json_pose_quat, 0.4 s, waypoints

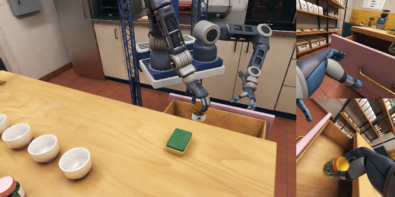R 605 -111 910, -1 0 -100, 92 40 -1, 46, tips 13 10 104, 17 68 105, 3 69 106, -11 62 102. L 568 137 810, 12 -86 -50, -99 -14 -1, 81, tips 13 10 103, 18 -89 104, 4 -90 105, -10 -90 102. Camera 1257 -499 1456, -81 20 -56, 29 96 -7
{"right": {"position": [0.605, -0.111, 0.910], "rotation": [0.002, -0.549, -0.836, 0.004], "gripper": 0.046, "thumb": [0.013, 0.010, 0.104], "index": [0.017, 0.068, 0.105], "middle": [0.003, 0.069, 0.106], "ring": [-0.011, 0.062, 0.102]}, "left": {"position": [0.568, 0.137, 0.810], "rotation": [0.326, 0.653, -0.569, 0.379], "gripper": 0.081, "thumb": [0.013, 0.010, 0.103], "index": [0.018, -0.089, 0.104], "middle": [0.004, -0.090, 0.105], "ring": [-0.010, -0.090, 0.102]}}

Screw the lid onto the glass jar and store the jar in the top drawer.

{"right": {"position": [0.604, -0.111, 0.820], "rotation": [0.001, -0.386, -0.923, 0.006], "gripper": 0.030, "thumb": [0.015, 0.048, 0.092], "index": [0.017, 0.045, 0.099], "middle": [0.004, 0.055, 0.103], "ring": [-0.010, 0.058, 0.101]}, "left": {"thumb": [0.012, 0.011, 0.103], "ring": [-0.010, -0.090, 0.103]}}
